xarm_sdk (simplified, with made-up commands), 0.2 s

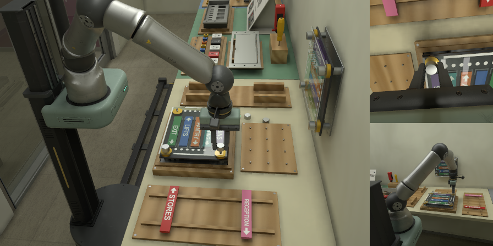R 549 -260 89, 0 0 -100, -100 0 0, 24. Base. Camera 608 -1093 786, -15 79 -59, 99 14 -7
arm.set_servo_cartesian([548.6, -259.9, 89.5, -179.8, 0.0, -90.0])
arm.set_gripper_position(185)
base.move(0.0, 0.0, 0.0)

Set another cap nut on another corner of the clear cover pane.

arm.set_servo_cartesian([548.1, -254.3, 82.5, -179.8, 0.0, -89.9])
arm.set_gripper_position(0)
base.move(0.0, 0.1, 0.0)
